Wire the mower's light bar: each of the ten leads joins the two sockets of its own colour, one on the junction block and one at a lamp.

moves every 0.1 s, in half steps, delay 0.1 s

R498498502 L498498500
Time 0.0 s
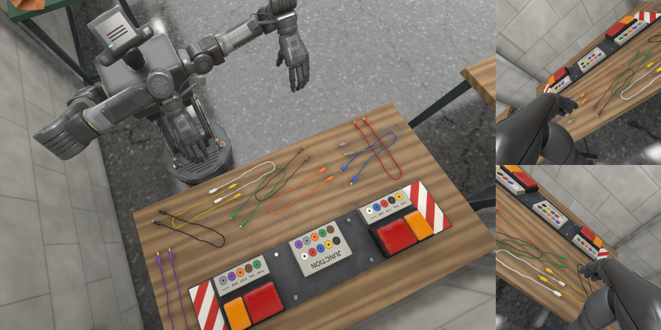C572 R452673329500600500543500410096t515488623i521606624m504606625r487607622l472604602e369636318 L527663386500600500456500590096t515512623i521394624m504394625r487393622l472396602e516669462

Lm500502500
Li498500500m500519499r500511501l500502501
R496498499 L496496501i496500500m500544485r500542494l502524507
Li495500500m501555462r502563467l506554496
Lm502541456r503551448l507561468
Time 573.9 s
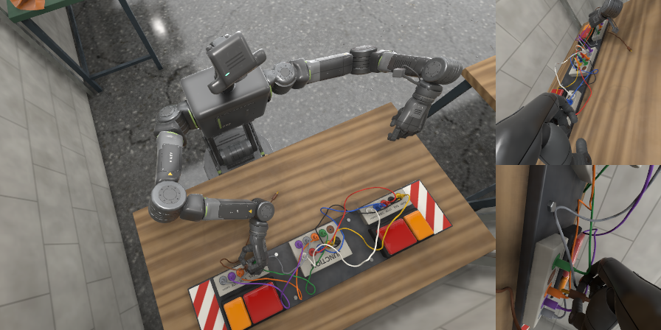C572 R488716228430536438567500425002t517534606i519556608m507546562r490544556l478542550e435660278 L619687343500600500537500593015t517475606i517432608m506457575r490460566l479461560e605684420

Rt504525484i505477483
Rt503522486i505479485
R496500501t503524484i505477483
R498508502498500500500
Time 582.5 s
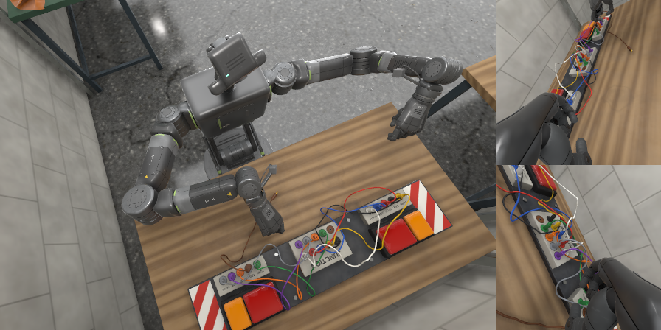C572 R509702266488597480575496434015t517526606i517569608m506543574r490540566l479539559e418663276 L619687343500600500537500593015t517475606i517432608m506457575r490460566l479461560e605684420

R510520546531494476500
R512522546531496476500
R512528550531496478500
R512534548529496478500
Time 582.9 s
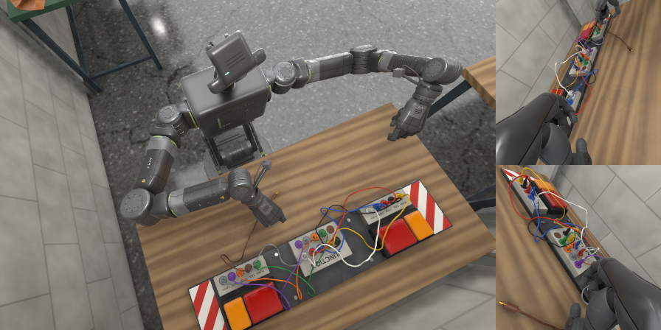C572 R513707278507600505577498436015t517526606i517569608m506543574r490540566l479539559e413673275 L619687343500600500537500593015t517475606i517432608m506457575r490460566l479461560e605684420

R512544548531494478500
R512558548531494476500e478560499
R510570546525496481500
R509584541515498490500
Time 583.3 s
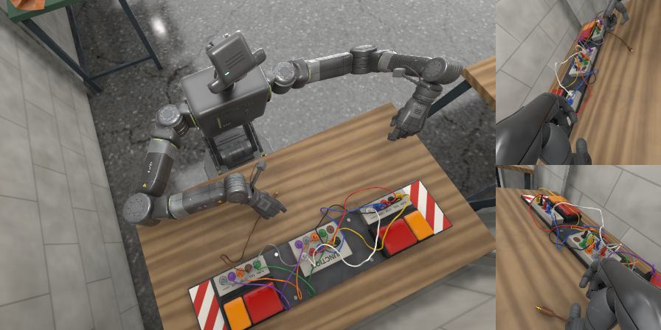C572 R516715288520595524579499438015t517526606i517569608m506543574r490540566l479539559e409681275 L619687343500600500537500593015t517475606i517432608m506457575r490460566l479461560e605684420

R508586531
R505582521502500498500
R501558508
R498528502
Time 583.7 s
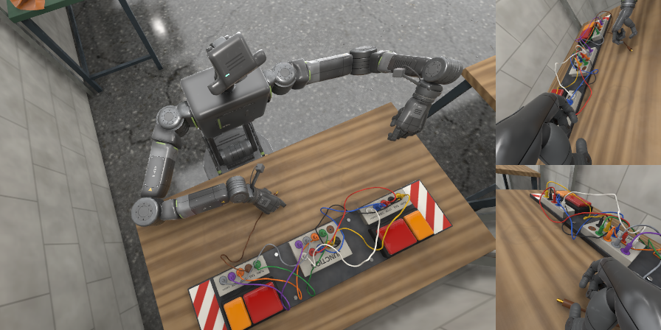C572 R518732294524592531579500439015t517526606i517568608m506543574r490540566l479539559e409693275 L619687343500600500537500593015t517475606i517432608m506457575r490460566l479461560e605684420

hold
hold
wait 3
R498496500
hold
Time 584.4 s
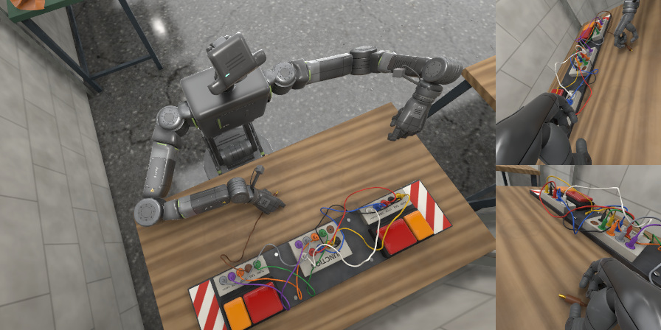C572 R518736295524592531579500439015t517526606i517568608m506543574r490540566l479539559e409696275 L619687343500600500537500593015t517475606i517432608m506457575r490460566l479461560e605684420

hold
hold
R498514502500498500500
R496528503500494500500
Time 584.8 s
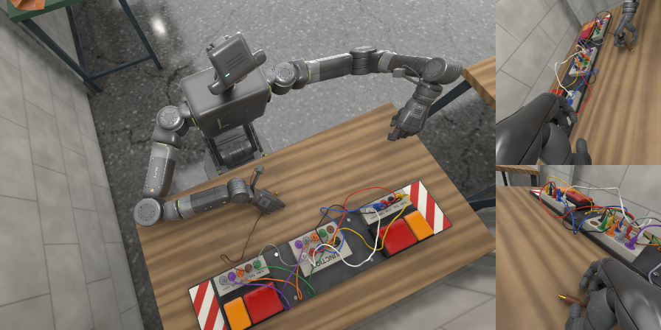C572 R518736294524592531579500439015t517526606i517568608m506543574r490540566l479539559e409696275 L619687343500600500537500593015t517475606i517432608m506457575r490460566l479461560e605684420

R496530503
R498524502e500508502
R498518502
R498512502
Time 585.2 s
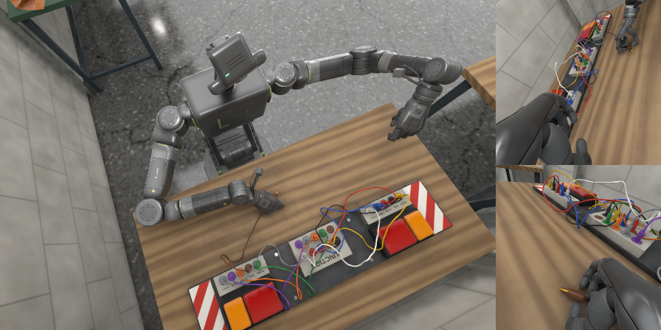C572 R518743295523592532581500441015t517526606i517568608m506543574r490540566l479539559e409698276 L619687343500600500537500593015t517475606i517432608m506457575r490460566l479461560e605684420

hold
R498502500
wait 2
Rt499503500i500498500
Rt500505500i501495500
hold
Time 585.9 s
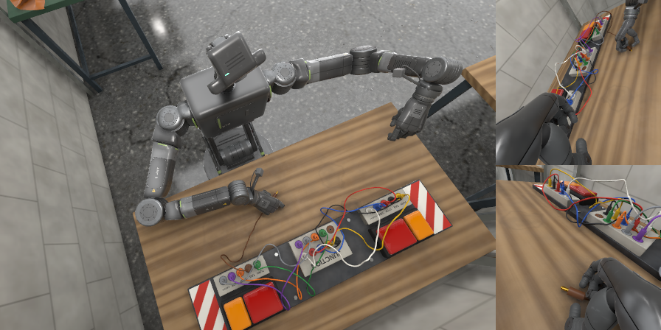C572 R518743295523592532581500441015t518526606i517568607m506543574r490540566l479539559e409699276 L619687343500600500537500593015t517475606i517432608m506457575r490460566l479461560e605684420

Ri501495500
Ri500496501
Rt499502501i500496501
Rt499502500i500495500
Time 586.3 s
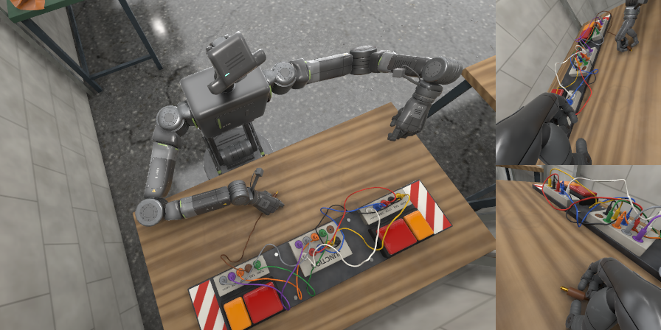C572 R518743295523592532581500441007t518530606i518562608m506543574r490540566l479539559e409699276 L619687343500600500537500593015t517475606i517432608m506457575r490460566l479461560e605684420

Rt499503500i500495500
Rt500504500i501495500
Rt500499500i500499500
Rt501510495i502490494m500501499r500500498l500500499
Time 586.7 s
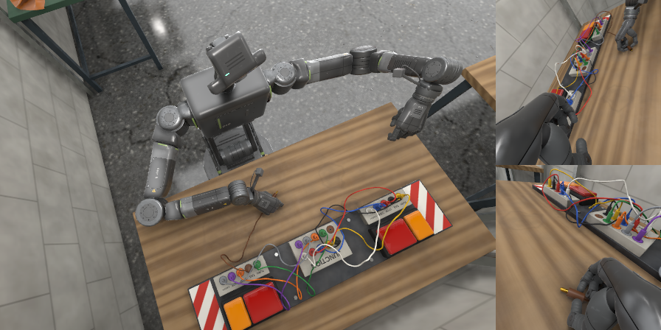C572 R518743295523592531581500441003t518533607i519558608m506543574r490540566l479539559e409699276 L619687343500600500537500593015t517475606i517432608m506457575r490460566l479461560e605684420

Rt502521488i504481486m501500497r500500497l500500497
Rt504527482i506476481
Rm500500497r500500497l501500497
Rt504527482i506475481m500500497r500500497l501501498
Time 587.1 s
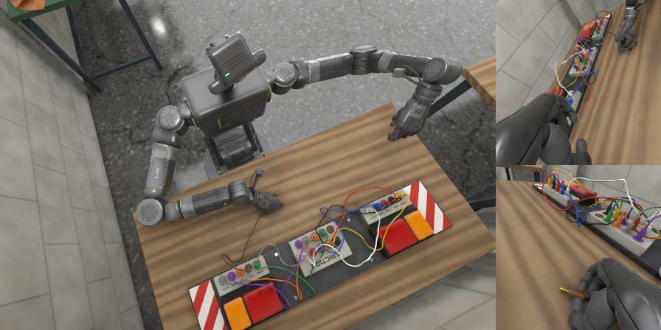C572 R518743295523592532581500441000t518535605i519557607m507543571r490540563l479539557e409699276 L619687343500600500537500593015t517475606i517432608m506457575r490460566l479461560e605684420

Rm500500497l501501498
Rt503526482m500500497r500500497l500500498
hold
R498498502m500500497r500501497l500500498
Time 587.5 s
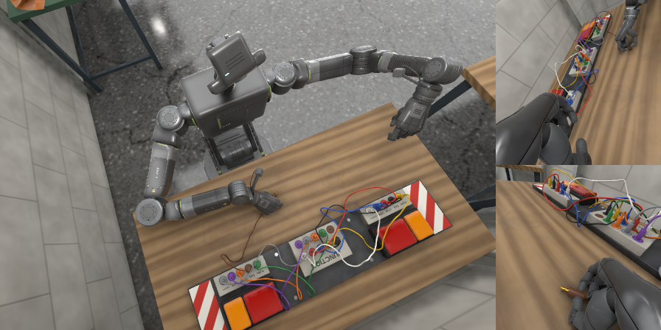C572 R518743295523592531581500441000t518536605i518557607m507543567r490540560l479540554e409699276 L619687343500600500537500593015t517475606i517432608m506457575r490460566l479461560e605684420

R498492502
R498478502
R498460500t503522485i505477483m500501498r500501498l500501498
R500442498t503518488i505480486m500500497r500501497
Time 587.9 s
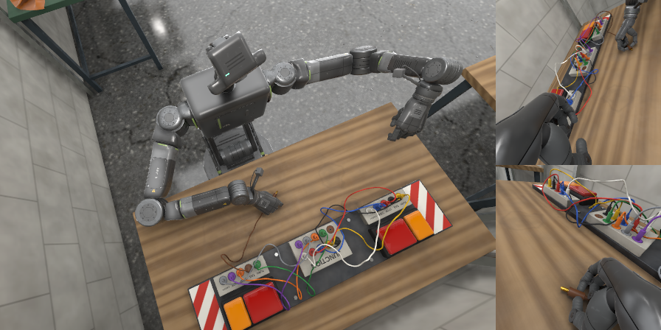C572 R518742295523592532581500441000t518536606i518557607m507543565r490541558l479540552e409698276 L619687343500600500537500593015t517475606i517432608m506457575r490460566l479461560e605684420

R504432497t502514491i504483490m500500497l500501498
R511418493496498503500t501511494i502487493m500501498r499501499l500501499
R520406488487494510500r499502500e542426489
R530402484478490515500e560414492
